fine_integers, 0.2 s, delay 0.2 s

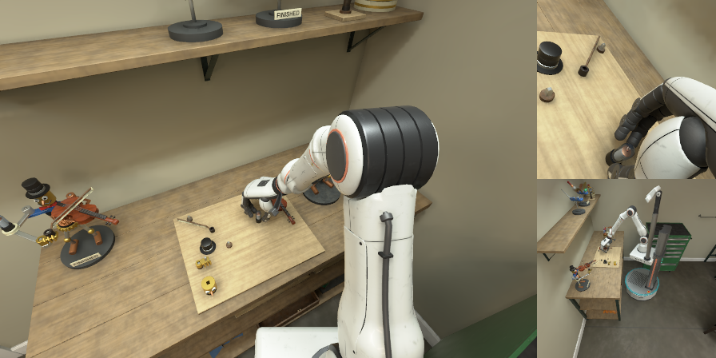R 576 194 57, 1 0 -100, 53 85 0, 33, tips 21 39 177, 34 93 178, 9 93 178, -14 57 93, -30 56 84. Base. Head 0 45. Camera 23 157 803, 71 0 -71, 0 -100 0
57583,19426,5724,8689,30127,45,3300,2083,3900,17672,3370,9327,17797,902,9332,17784,-1424,5722,9347,-3018,5573,8444,0,0,0,-10,7866

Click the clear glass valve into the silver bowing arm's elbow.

57593,19433,5719,8689,30127,43,1654,2095,4789,17674,3373,8450,17802,901,8451,17788,-1434,5746,9318,-3002,5577,8411,2,-1,0,-7,7859
